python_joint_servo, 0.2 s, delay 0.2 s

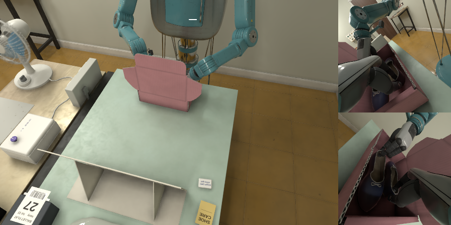R joints 28 18 -42 93 34 -56 -27, 487 -57 37, 23 -5 -97, 47 88 7, 0, tips 15 36 123, 17 54 125, 6 45 63. L joints 33 18 -36 81 67 -78 -60, 426 71 35, -8 -5 -100, 0 100 -5, 0, tips 16 -36 124, 16 -55 125, 6 -45 63. Torso joints 369. Base. Camera 1227 261 850, -60 -20 -78, -28 96 -3
right.servo_j([0.494, 0.322, -0.726, 1.616, 0.600, -0.980, -0.467])
right.gripper.move(0.000)
right.move_thumb(0.015, 0.036, 0.123)
right.move_index(0.017, 0.054, 0.125)
right.move_middle(0.006, 0.045, 0.063)
left.servo_j([0.582, 0.310, -0.635, 1.414, 1.168, -1.370, -1.044])
left.gripper.move(0.000)
left.move_thumb(0.016, -0.036, 0.124)
left.move_index(0.016, -0.055, 0.125)
left.move_middle(0.006, -0.045, 0.063)
torso.move(0.369)
base.move(0.000, 0.000, 0.000)

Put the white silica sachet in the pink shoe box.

right.servo_j([0.494, 0.323, -0.725, 1.618, 0.600, -0.982, -0.466])
right.gripper.move(0.008)
right.move_thumb(0.015, 0.031, 0.124)
right.move_index(0.015, 0.064, 0.124)
right.move_middle(0.006, 0.044, 0.071)
left.servo_j([0.582, 0.311, -0.635, 1.416, 1.169, -1.371, -1.043])
left.gripper.move(0.008)
left.move_thumb(0.015, -0.030, 0.124)
left.move_index(0.015, -0.063, 0.125)
left.move_middle(0.006, -0.044, 0.071)
